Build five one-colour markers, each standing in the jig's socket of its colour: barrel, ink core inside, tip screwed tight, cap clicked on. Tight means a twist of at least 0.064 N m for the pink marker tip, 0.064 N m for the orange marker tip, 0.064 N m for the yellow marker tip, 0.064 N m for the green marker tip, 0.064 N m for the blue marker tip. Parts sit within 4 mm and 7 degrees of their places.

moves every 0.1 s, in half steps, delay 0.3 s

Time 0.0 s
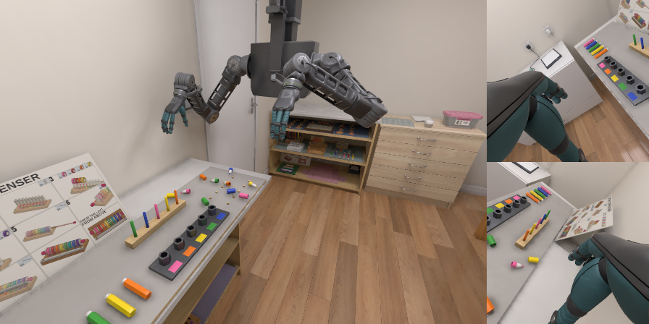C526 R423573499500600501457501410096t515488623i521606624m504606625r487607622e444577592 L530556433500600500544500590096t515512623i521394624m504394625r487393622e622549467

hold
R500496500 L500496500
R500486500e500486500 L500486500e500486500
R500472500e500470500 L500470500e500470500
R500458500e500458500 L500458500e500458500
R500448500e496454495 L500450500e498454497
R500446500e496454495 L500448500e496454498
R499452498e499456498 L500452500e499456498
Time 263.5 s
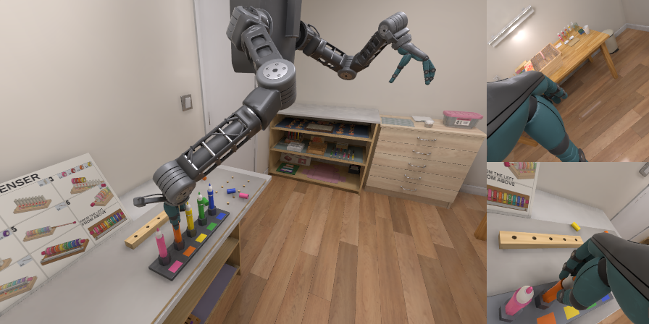C526 R447610381499600500482500598013t515532624i524560625m506560625r490543556e517517401 L663522482499600500419500558096t515512623i521394624m504394625r487393622e644514578

R502502499498578496500
R502502499498536496500
R502502499499508498500t501513496i499495498
hold
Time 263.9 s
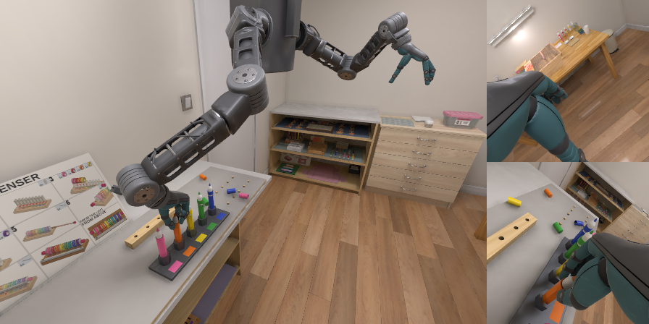C526 R447610381499600501550500586014t515531624i524560625m506560625r490543556e501518400 L663522482499600500419500558096t515512623i521394624m504394625r487393622e644515578

Rt501512497m500494498
Rt500508498i499497499m500496499
R503502501500492500500t500503499i500499499m500498499
R503502501500482500500t500499500i500501500m500501500
R500502500500466500500t500497500i500503500m500503500
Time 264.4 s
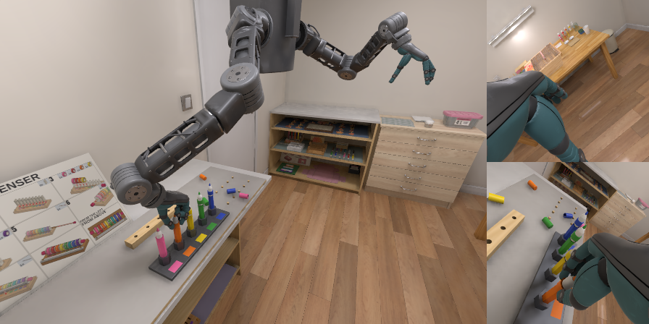C526 R447611381500600500553500585014t515531624i524561625m506560625r490543556e500518400 L663522482500600500419500558096t515512623i521394624m504394625r487393622e644514578

R498500501498452501500t500496500i500505500m500505500
R498500501498434501500t500493500i500508501m500509500r500499504
R500500500500418500500t500495500i500505501m500507500r500499505e568514518
R500502500500402500500t500498500i500503500r500499505
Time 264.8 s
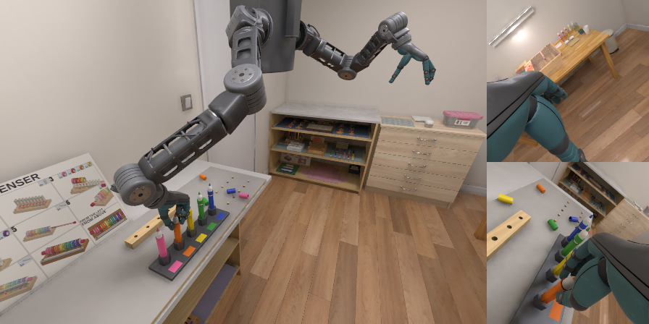C526 R447611381500600500538500592019t515529625i524563625m506562625r490543556e504519401 L663522482500600500419500558096t515512623i521394624m504394625r487393622e644515578

R499500498498392501500r500499505
R500500500498388501500r500499505e602526556
R497500499499386503500r500499504
R497500499499386503500e584522566
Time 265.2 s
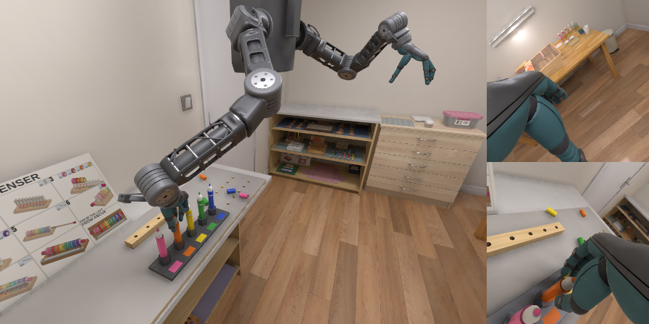C526 R447611381501600500478500598031t515524625i524569625m506570625r490542561e521524407 L663522482500600500419500558096t515512623i521394624m504394625r487393622e644514578

R498500501499386503500
R499498498498394501500
R498500501498404501500
R496500502499412503500
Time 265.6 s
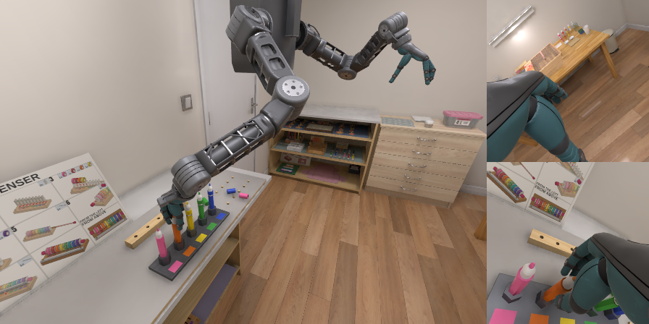C526 R447611381501600500415501552030t515524625i524569625m506570625r490541566e538528420 L663522482500600500419500558096t515512623i521394624m504394625r487393622e644514578

R498500501499416503500
R500500500498418501500e495544560
R500500500500418500500e483542552
R501500497500412500500e469544548
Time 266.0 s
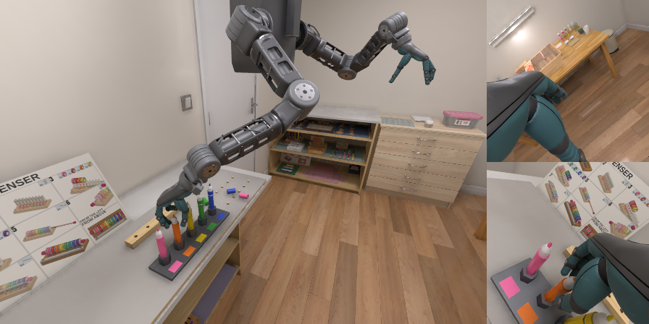C526 R447611380500600500401500487030t515524625i524569625m506570625r490541566e543534432 L663522482500600500419500558096t515512623i521394624m504394625r487393622e644514578

R500502500500406500500e456544543
R500500500497400499500e446538521
R501498497497394499500e428540516
R500498496497394499500e409548528
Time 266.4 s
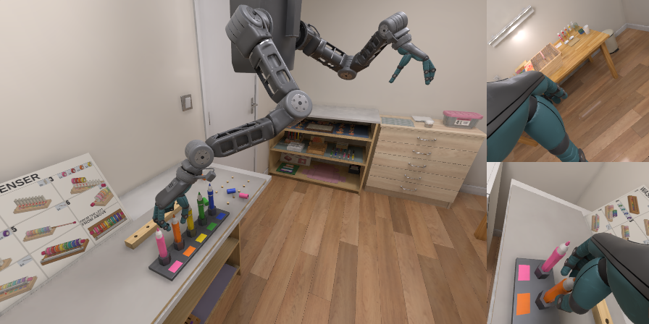C526 R447611380500600501425501434030t515524625i524569625m506570625r490541566e538543442 L663522482500600500419500558096t515512623i521394624m504394625r487393622e644514578

R500500500499400498500
R503502501499410498500e401536529
R502502499499422498500
R502502499499448498500
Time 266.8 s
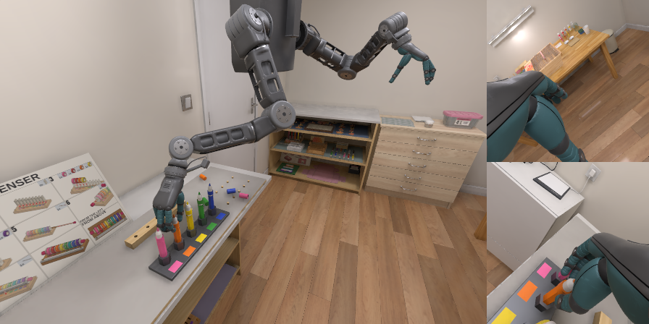C526 R447610380499600500488500401030t515524625i524569625m506570625r490541566e522551448 L663522482499600500419500558096t515512623i521394624m504394625r487393622e644514578

hold
hold
R500500500
R498498501
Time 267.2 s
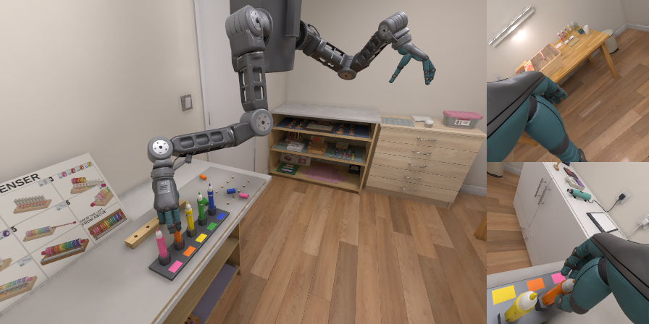C526 R447611380499600500534500406030t515524625i524569625m506570625r490541566e509555450 L663522482499600500419500558096t515512623i521394624m504394625r487393622e644514578

R500486500
R500472500
R500448500e507498492
R500426500e506496488
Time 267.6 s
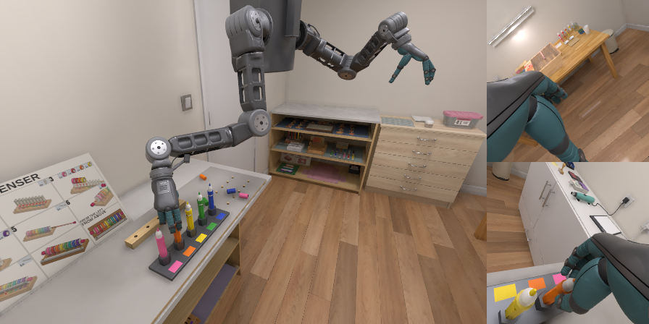C526 R447610380500600500534500406030t515524625i524569625m506570625r490541566e509555450 L663522482500600500419500558096t515512623i521394624m504394625r487393622e644514578

R499410498e502496486
R498404501e497496484
R500414500e494496483
R500426500e492496484
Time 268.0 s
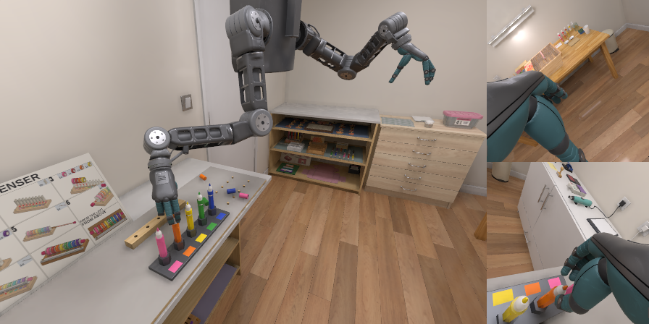C526 R447598380500600500533500406030t515524625i524569625m506570625r490541566e510554449 L663522482500600500419500558096t515512623i521394624m504394625r487393622e644514578

R500446500e493496486
R500462500e495496489
R501480502
hold
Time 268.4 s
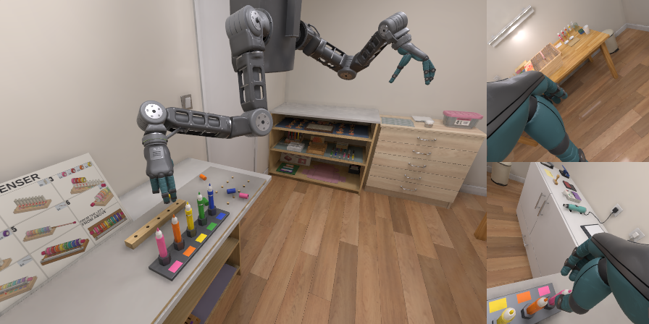C526 R447582380500600500533500406030t515524625i524569625m506570625r490541566e509553446 L663522482500600500419500558096t515512623i521394624m504394625r487393622e644514578

hold
hold
R499500498
R498498496501496502500
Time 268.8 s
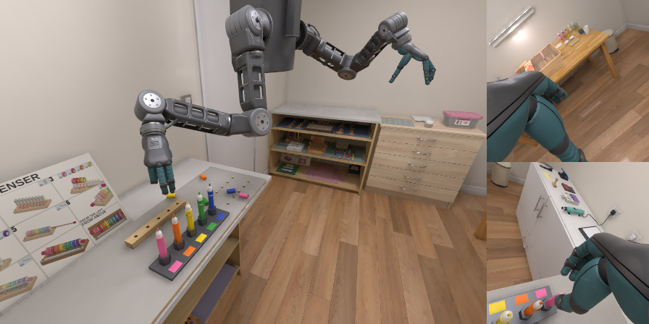C526 R447578380500600500533500406030t515524625i524569625m506570625r490541566e509553445 L663522482500600500419500558096t515512623i521394624m504394625r487393622e644514578

R494494492497492504500
R489488485494488505500e474506506
R486482480491484509500e459508513
R484476475490476511500e448508516
R484472470488470512500e439504516
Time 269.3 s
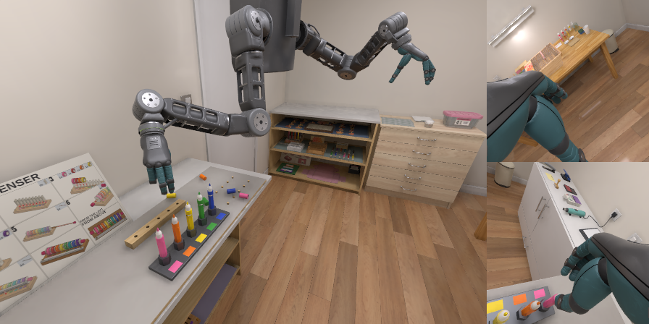C526 R446577378498600498538499408030t515524625i524569625m506570625r490541566e506553445 L663522482500600500419500558096t515512623i521394624m504394625r487393622e644514579

R485470467489466514500e429500518
R489470468489462514500e420498522
R496472469489456514500e414494523
R500474471491452513500e408488526
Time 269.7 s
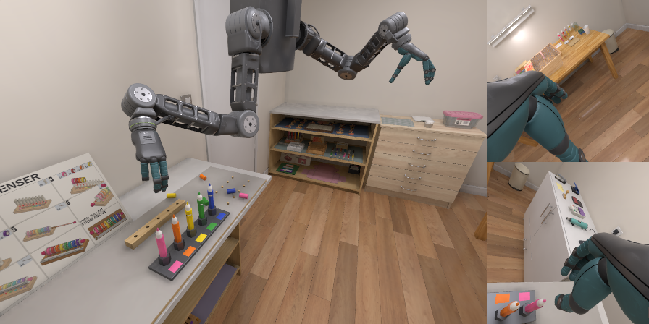C526 R442571372490599490556497417030t515524625i524569625m506570625r490541566e494554448 L663522482499600500419500558096t515512623i521394624m504394625r487393622e644514578

R507480477494450512500e406478525
R510486484498450510500e404472526
R516494492501450506500e406466525
R516502501504450505500e409458523
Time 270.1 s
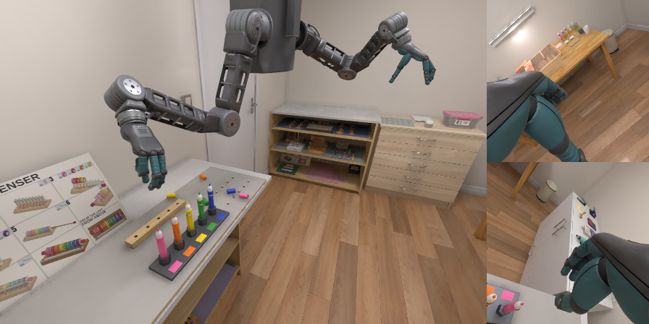C526 R442566366486597480580499440030t515524625i524569625m506570625r490541566e475552453 L663522482499600500419500558096t515512623i521394624m504394625r487393622e644514578

R516508510508452503500e415452521
R514514520511456499500e420448518
R512516525514462498500e425446515
R508518531516466497500e433446512
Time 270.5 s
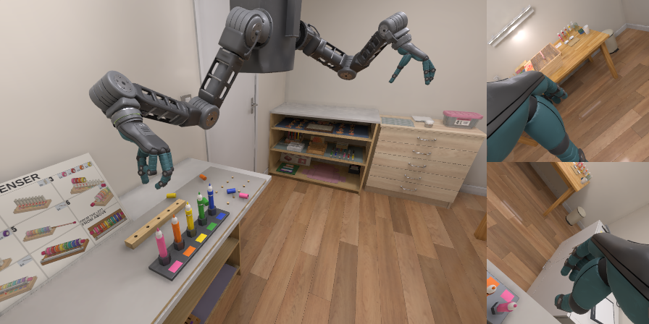C526 R445566366489597479596505471030t515524625i524569625m506570625r490541566e456543458 L663522482500600500419500558096t515512623i521394624m504394625r487393622e644514578

R505518533516470497500e442446508
R499518536515474495500e450450506
R498516532515480495500e460454504
R497514530515484495500e467460500
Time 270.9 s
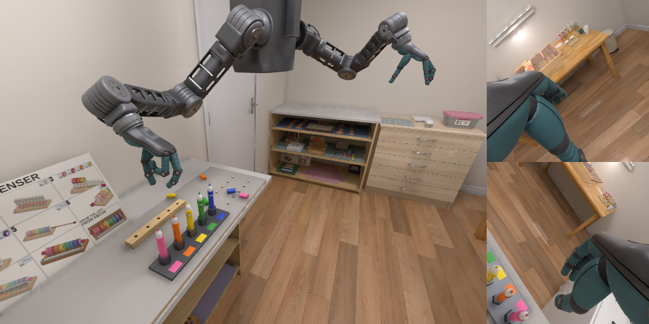C526 R447569372495599488600505497030t515524625i524569625m506570625r490541566e442532460 L663522482499600500419500558096t515512623i521394624m504394625r487393622e644514578

R497510526512488497500e474466501
R496508520510492498500e480474500
R495506513505496497500e488484499
hold
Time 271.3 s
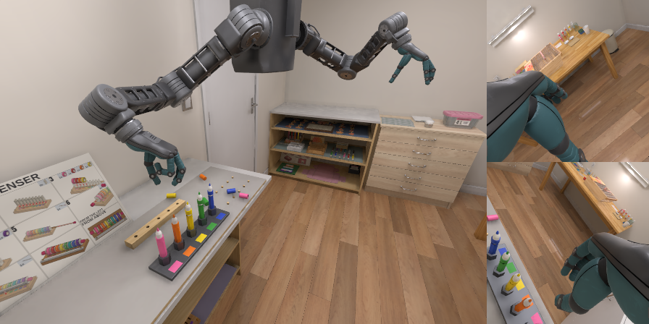C526 R447572379499600497600501510030t515524625i524569625m506570625r490541566e435524461 L663522482500600500419500558096t515512623i521394624m504394625r487393622e644514578

hold
hold
hold
R500510500500496500500t500499500i500502500m500501500
